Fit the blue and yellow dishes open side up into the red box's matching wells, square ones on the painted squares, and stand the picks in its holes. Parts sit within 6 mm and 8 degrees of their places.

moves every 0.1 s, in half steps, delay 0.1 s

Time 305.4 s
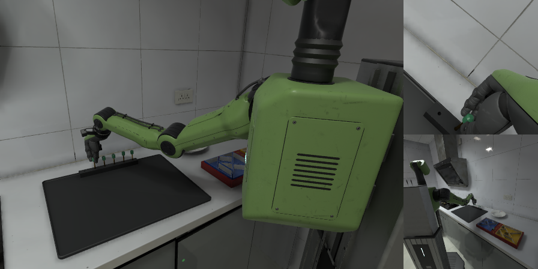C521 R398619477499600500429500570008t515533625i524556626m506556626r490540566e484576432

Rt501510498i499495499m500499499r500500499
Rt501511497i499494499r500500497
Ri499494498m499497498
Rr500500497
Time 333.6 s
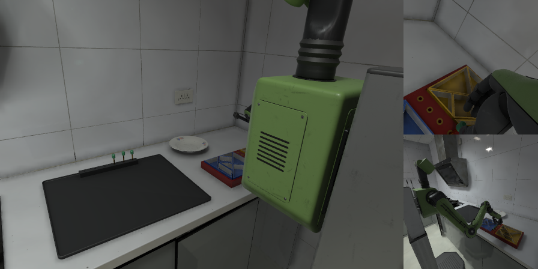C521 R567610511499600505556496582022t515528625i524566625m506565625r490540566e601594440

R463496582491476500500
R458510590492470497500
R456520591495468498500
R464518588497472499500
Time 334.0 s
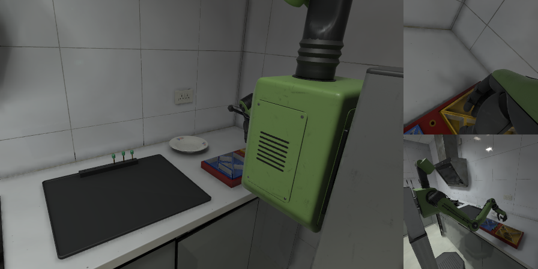C521 R559609529500600499540501592022t515528625i524566625m506566625r490540566e585588450

R470512578502476499500i500499500
R481504564504482500500
R488498547504488500500
R496496527504494500500
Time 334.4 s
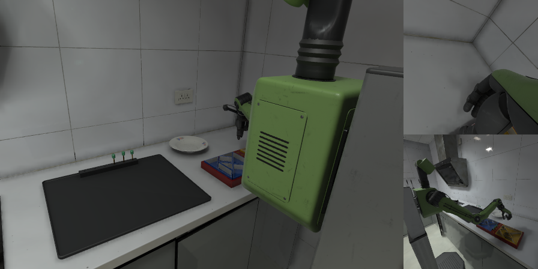C521 R554611543500600498526502596022t515528625i524565625m506566625r490540566e578582455

hold
hold
hold
R500500500500500500500 B500500503
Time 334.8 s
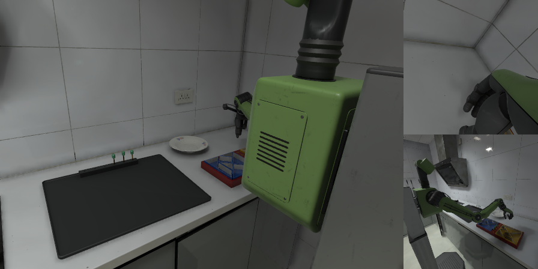C521 R553610546500600500524500597022t515528625i524565625m506566625r490540566e577581456

B500500510
B500500522
R497500499 B500500535
R495500498 B500500546
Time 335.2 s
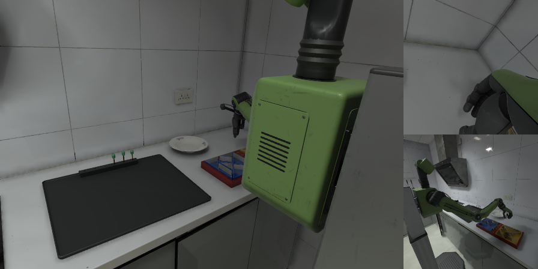C521 R545611546500600500520500598022t515528625i524565625m506566625r490540566e571580457

B500500556
B500500564
B500500571
R497500499 B500500576
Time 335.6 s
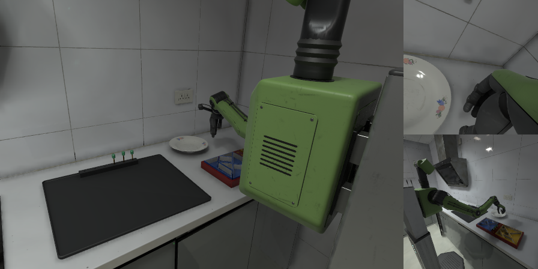C521 R517611542500600500505500600022t515528625i524565625m506566625r490540566e557580458

R497500499500498500500 B500500580
B500500582
B500500581
B500500580
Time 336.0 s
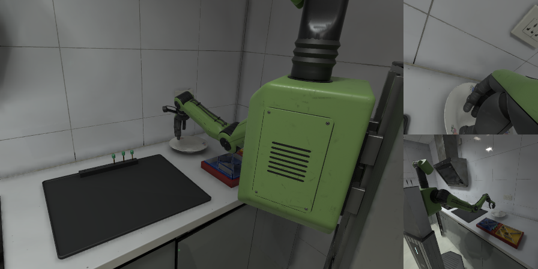C521 R468611526500600500479500598022t515528625i524565625m506566625r490540566e525580454

B500500577
B500500571
B500500563
B500500555
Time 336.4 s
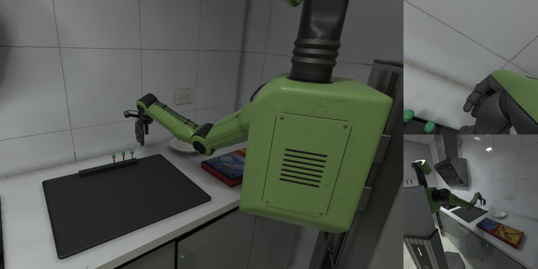C521 R431611502500600500458500591022t515528625i524565625m506566625r490540566e503580445

R503498501 B500500545
B500500535
R501500502 B500500522
R501500502500502500500 B500500511
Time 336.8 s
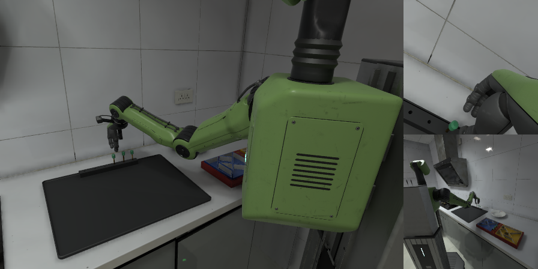C521 R415610487501600500448500586022t515528625i524565625m506566625r490540566e494581440

R502500504
hold
hold
hold
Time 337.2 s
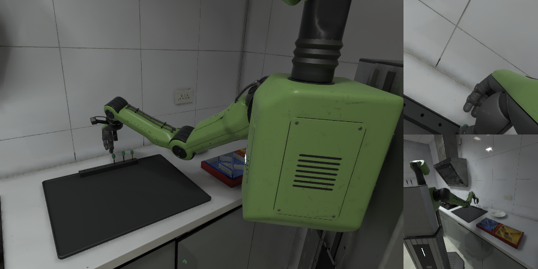C521 R412611485500600500447500585022t515528625i524565625m506566625r490540566e493580439

R509512509500504500500
R517524516500508500500
R516520514
hold
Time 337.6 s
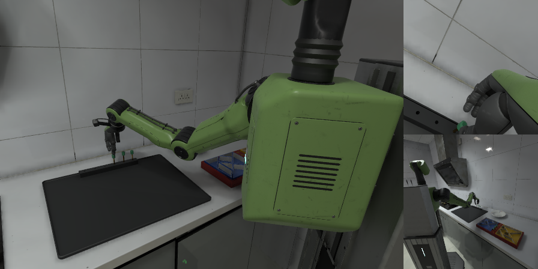C521 R415614487500600500451500587022t515528625i524565625m506566625r490540566e494581440

hold
hold
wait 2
R499500498
hold
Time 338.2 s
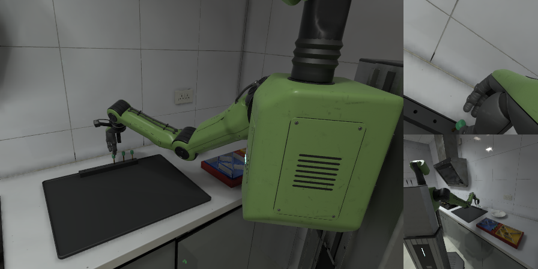C521 R415614488500600500451500587022t515528625i524565625m506566625r490540566e495581440

hold
hold
R500500500501500502500
R499502498
R500514500
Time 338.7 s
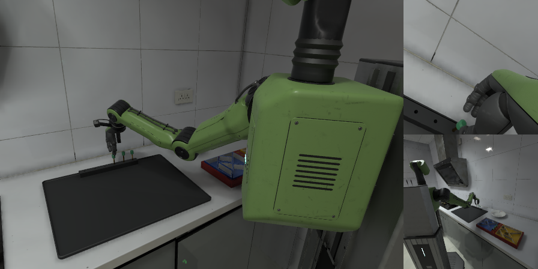C521 R414614487500600500450500587022t515528625i524565625m506566625r490540566e495582440

R500526500
R500528500500498500500
R499520498
R499510498
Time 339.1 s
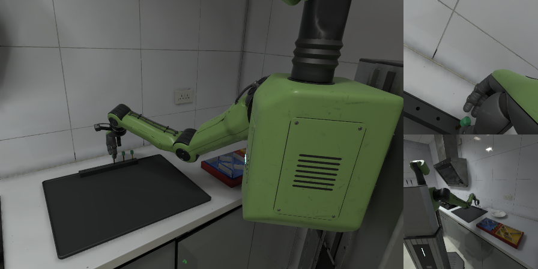C521 R414619487500600500450500586022t515528625i524565625m506566625r490540566e495583439

hold
hold
Rt500505500i500497500m500496500
Rt500506500i500496500m500495500
Rt500506500i500496500m500495500
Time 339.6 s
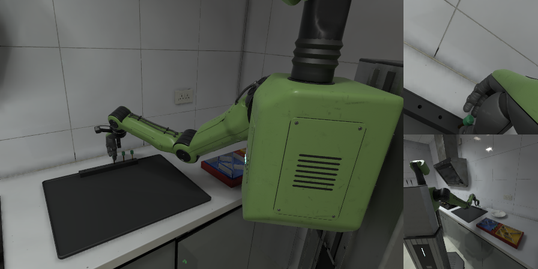C521 R414619487500600500450500586020t515529625i524564625m506565625r490540566e496583439

Rt500505500i500496500m500495500
Rt500505500i500496500m500495500
Rt500505500i500496500m500495500
Rt500500499i500495500m500500499
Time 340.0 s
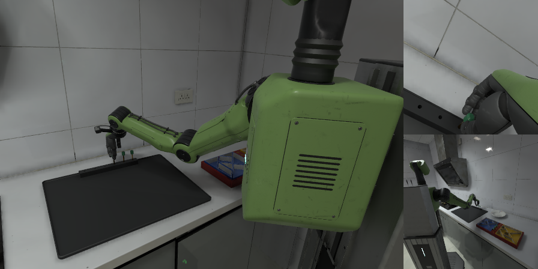C521 R414619487500600500450500586009t515535625i524559625m506559626r490540566e496583439

Rt500505498i499499499m500498498
Rt501510497i499498499m500496498r500500498
Ri499499499r500500497
hold
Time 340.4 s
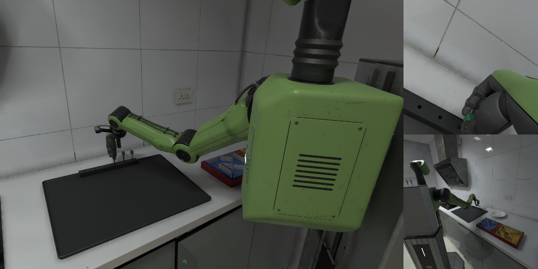C521 R414619487500600500450500586007t515537625i524558625m506558625r490540565e496583439

Ri499497499m500495498r500500497
Rt500507498r500500497
hold
Rr500501497
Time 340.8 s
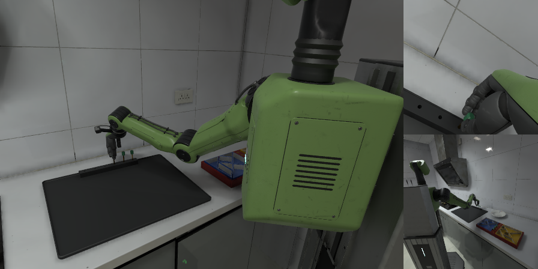C521 R414619487500600500450500586007t516537625i523559625m507558626r490540561e496583439

R500498500
R500490500
R500478500r500501499
R500464500500502500500
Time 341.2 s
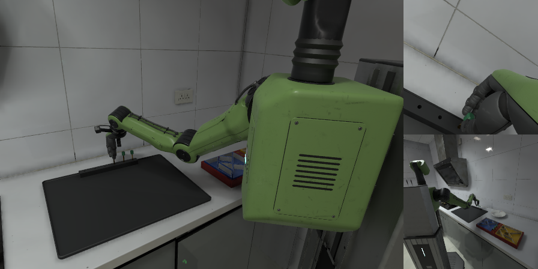C521 R414619487500600500450500586007t516537625i523559625m507558626r490541558e495583439

R503456496
R518452487501504497500
R533454472499504494500
R554460455499508494500
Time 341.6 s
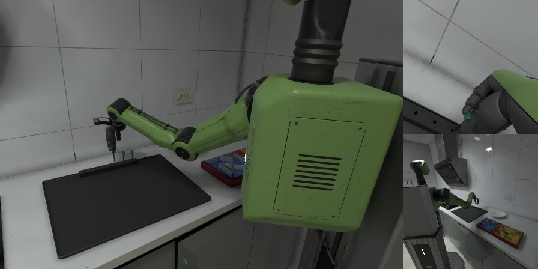C521 R417609486501600501452500588007t516537625i523559625m507558626r490542558e496583441

R568468443499512494500t500509497i500496499m499494498r500501499
R575486440499518498500t500510497i500495499
R571500446499520503500i499495498r500501498
R559508457499518503500m500494497
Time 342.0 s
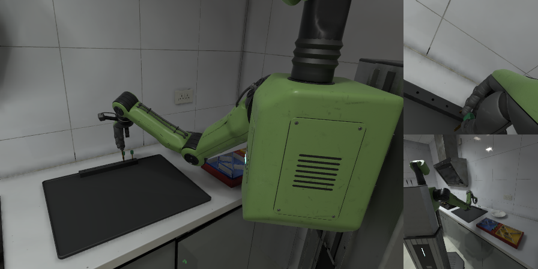C521 R430604474502600500460501592006t516537625i524558626m506558626r490543557e506590441

R545506469499512503500
R525504483499508503500
Rt500509497i500497499m500495498
hold
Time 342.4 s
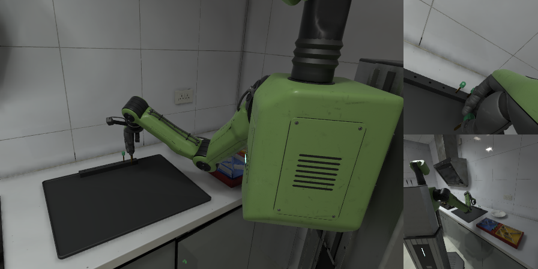C521 R438605469500600500468500595006t515537625i523558625m506558625r490543556e512592442

hold
Ri499497499
hold
B500500495
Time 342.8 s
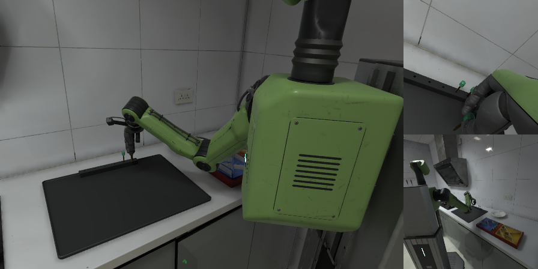C521 R438605469500600500468500595006t515537625i524558625m506558626r490543556e511592442

B500500485
B500500471
R503500501500500500500 B500500460
B500500450
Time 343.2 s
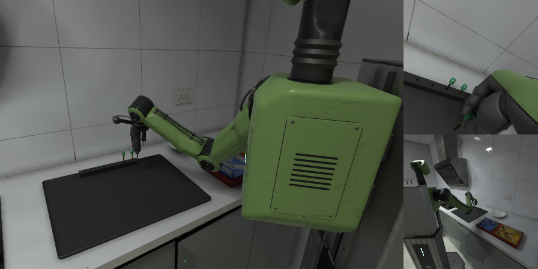C521 R445605475500600500473500596006t515537625i524558625m506558626r490543556e515592443

R503500501 B500500441
B500500433
B500500427
B500500422
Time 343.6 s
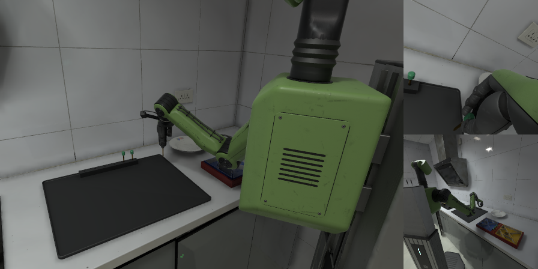C521 R474605495500600500493500600006t515537625i524558625m506558626r490543556e537592450

R500500500500500500500 B500500419
B500500417
Ri499496499m500494497 B500500418
R502498499t500510497 B500500420
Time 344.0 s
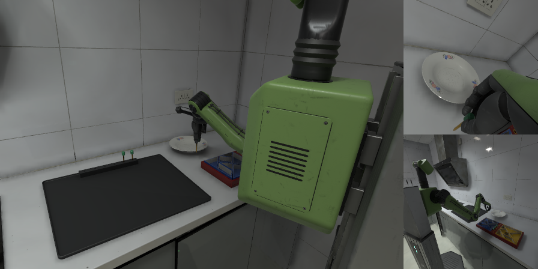C521 R506605509500600500514500599006t515537625i524558625m506558626r490543556e556592451

B500500424
B500500430
B500500437
B500500446
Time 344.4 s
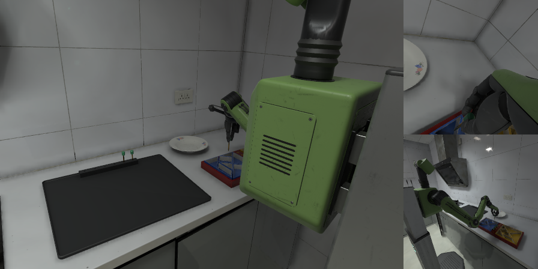C521 R546605516500600500537500593006t515537625i524558625m507558625r490543556e584592448

R498500501 B500500456
B500500467
R497500499 B500500478
B500500489
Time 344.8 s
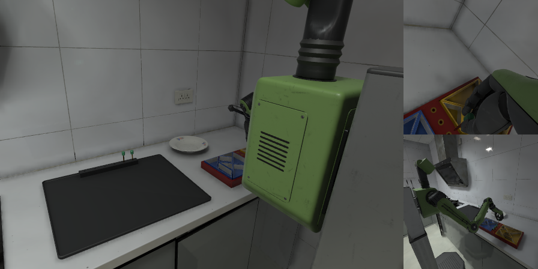C521 R563605516500600500546500589006t515537625i524558625m507558625r490543556e594592444

R497498499
hold
hold
hold
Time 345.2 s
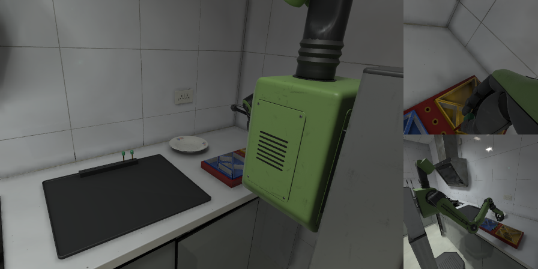C521 R564605516500600500547500588006t515537625i524558625m507558625r490543556e594592444

R497510499501500502500
R493522499502498504500
R490528498502498504500
R492526497502498504500
R494520496502500504500
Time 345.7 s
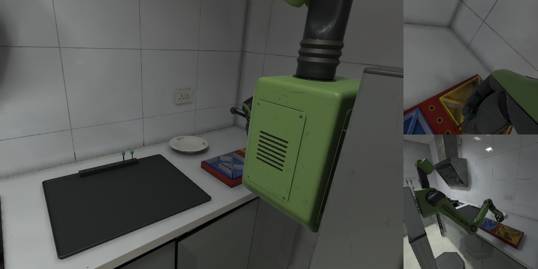C521 R563609516498600501546500589006t515537625i524558625m507558625r490543556e594594442

R497512499
R500508500
R500508500
R500510500
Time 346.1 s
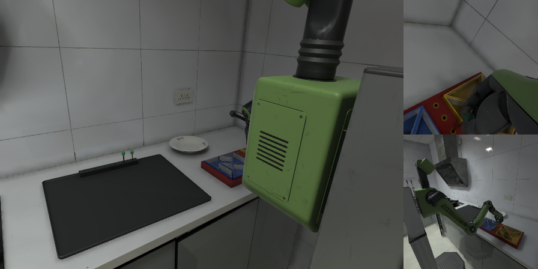C521 R562612516497600502546500589006t515537625i524558625m507557625r490543556e595595441

R500510500500498500500
R500512500
R500512500
R497510499
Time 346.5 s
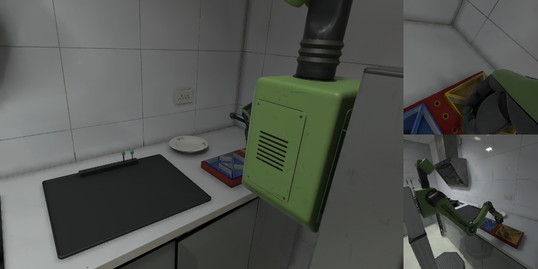C521 R562614516497600502545500589006t515537625i524558625m507557625r490543556e595596440

R496510500
R494510501501498502500
R494510501
R496508500
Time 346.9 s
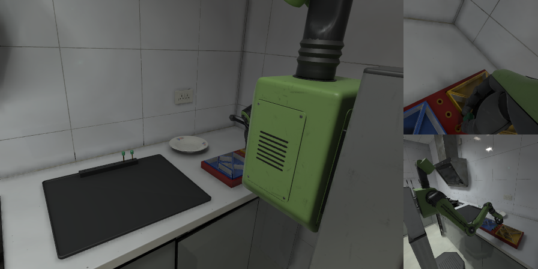C521 R561617516496600502545500589006t515537625i524558625m507557625r490543556e595597439

R498508501
hold
hold
Ri499495498m499496499
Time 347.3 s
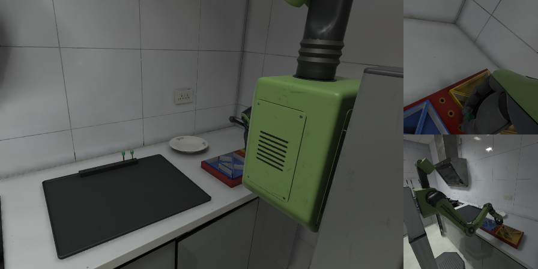C521 R561618516496600502544500590006t515537625i524558625m507557625r490543556e595597439

hold
Rt500508498i499496499m500497499
Rt500503500i500499500m501499500
Rt500499500i500501500m501501500
Rt500498500i500502500m500502500
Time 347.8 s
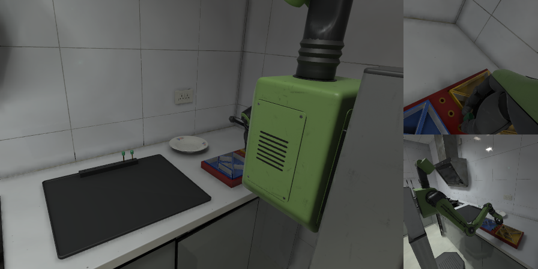C521 R561618516496600502544500590006t515537625i524559626m506557625r490543556e595597439

Rt500497500i500503500m500504500
Rt500496500i500504500m500505500
Rt500493499i500506500m500506500r500498504
R499500498i500503500m500504500r500497506
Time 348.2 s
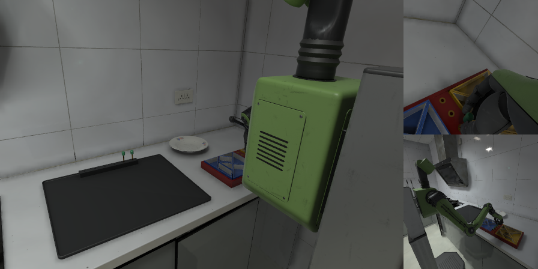C521 R561618516496600502544501590013t515533625i524562626m507561625r490543556e595597439

Rr500498508
Rt500499500
Rr500500504
hold
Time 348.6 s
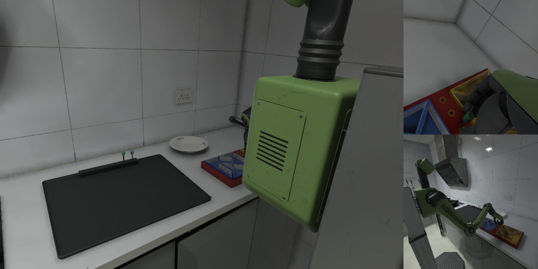C521 R561618516496600502544501590022t515528624i524565626m507565625r490541564e595597438

R500498500
R500490500499500498500
R500480500
R498468501
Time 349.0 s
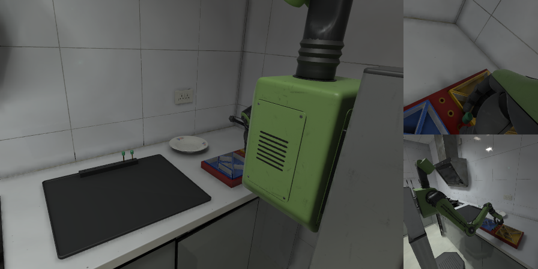C521 R561616516496600501544501590022t515528624i524565626m507565625r490540566e595596439

R499458503502500499500
R507456523501502497500
R517466547500502496500
R519488573497498495500
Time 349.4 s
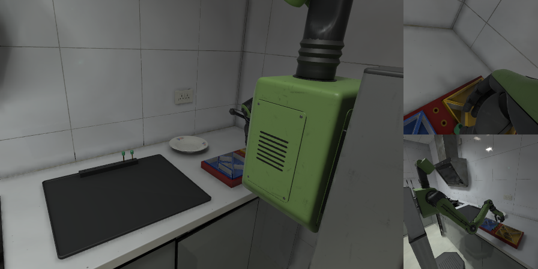C521 R562608521498600502545499589022t515528624i524565626m507565625r490540566e593592444

R518508589496494496500
R517518592496492497500
R515520584499492498500
R517510565502494499500
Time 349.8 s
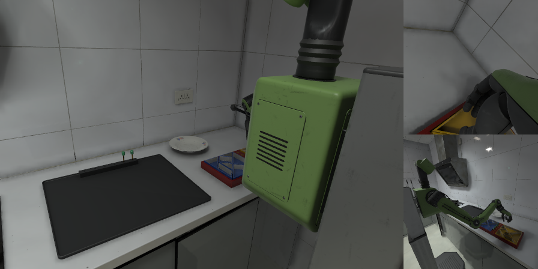C521 R566610537500600498541501591022t515528624i524565626m507565625r490540566e588586451

R517500547503496501500
R511496526
hold
hold
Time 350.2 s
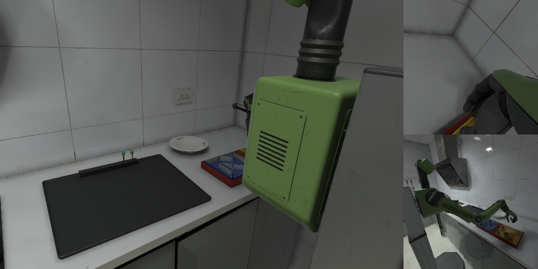C521 R568610546500600499539501592022t515528624i524565626m507565625r490540566e585580456

hold
hold
hold
R503500501
hold
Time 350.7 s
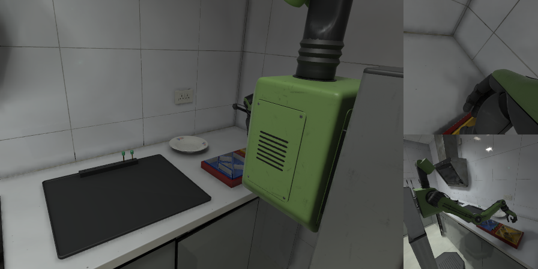C521 R568611545500600499539500592022t515528624i524565626m507565625r490540566e585580456

R502500499500500500500
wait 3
B500500505
B500500516
B500500529
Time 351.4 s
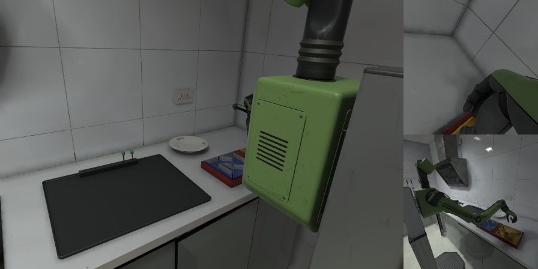C521 R568611546500600499539500592022t515528624i524565626m507565625r490540566e585580456

R496498500 B500500540
B500500550
R497500499 B500500560
B500500568
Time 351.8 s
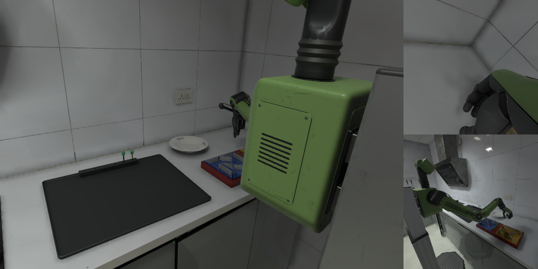C521 R546610546500600499529501596022t515528624i524565626m507565625r490540566e573580458

R497500499 B500500573
B500500578
B500500581
R499500498 B500500582
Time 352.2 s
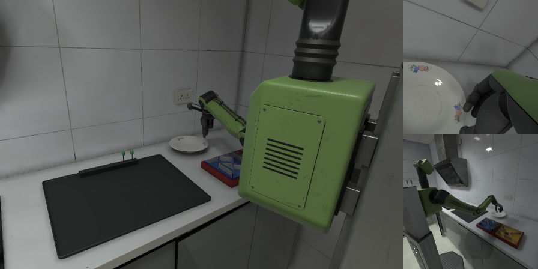C521 R499611538500600499505501600022t515528624i524565626m507565625r490540566e543580459

B500500581
B500500578
B500500574
B500500569
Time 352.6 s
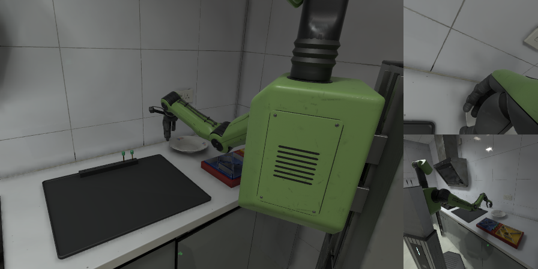C521 R461611522500600499485501599022t515528624i524565626m507565625r490540566e523580455

R500498500 B500500561
B500500552
B500500541
R501500502 B500500530
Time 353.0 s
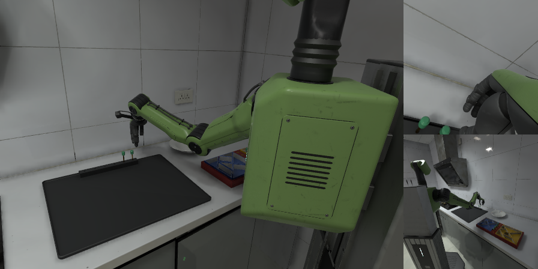C521 R429611500500600500466501594022t515528624i524565626m507565625r490540566e501580446

B500500518
R501500502 B500500508
R503500501
hold
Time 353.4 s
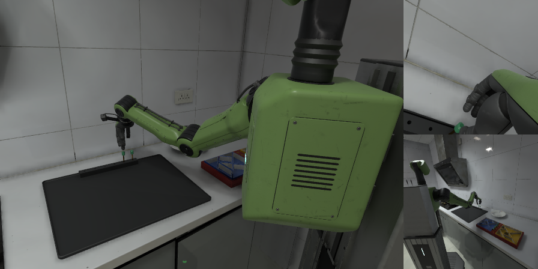C521 R422611494500600500462500592022t515528624i524565626m507565625r490540566e498580444

R500500500
hold
hold
R500502500
R502512499
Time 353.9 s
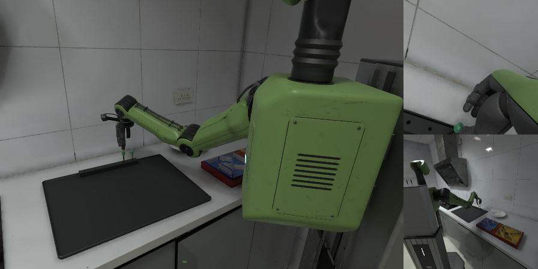C521 R422611495500600500462500592022t515528624i524565626m507565625r490540566e498580444

R503526501
R502534499
R500534500501498502500
R500528500
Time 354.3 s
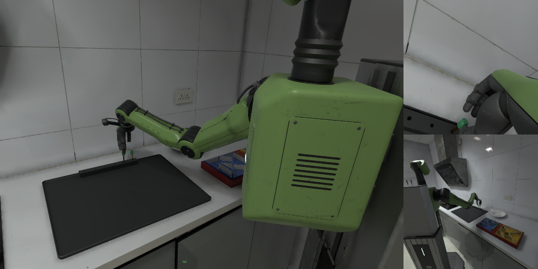C521 R422617495500600500461500592022t515528624i524565626m507565625r490540566e500582443

R500520500
R499508498
hold
hold
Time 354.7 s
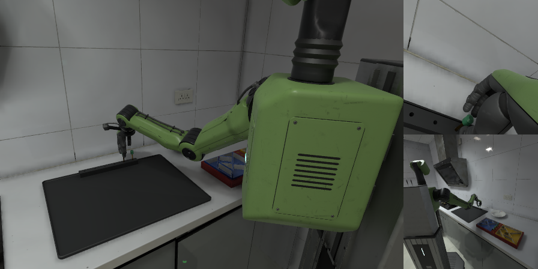C521 R423619495500600500461500592022t515528624i524565626m507565625r490540566e500583443

R500500500
Rt500504500i500495500m500496500
Rt500505500i500494500m500495500
Rt500505500i500494500m500495500
Rt500505500i500494500m500495500
Rt500504500i500494500m500495500
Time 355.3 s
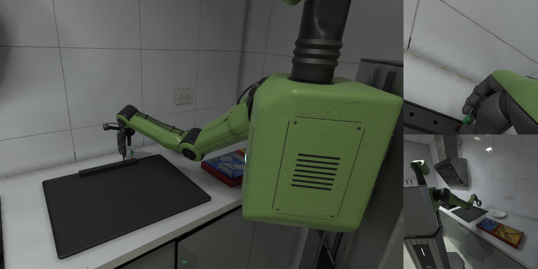C521 R423620495500600500461500592013t515532624i524560626m507561625r490540566e500583443

Rt500505500i500494500m500495500
Rt501500500i499499499m500497500
Rt501506498i499497498m500499499
Rt502511497i498495498m499497498r500500498
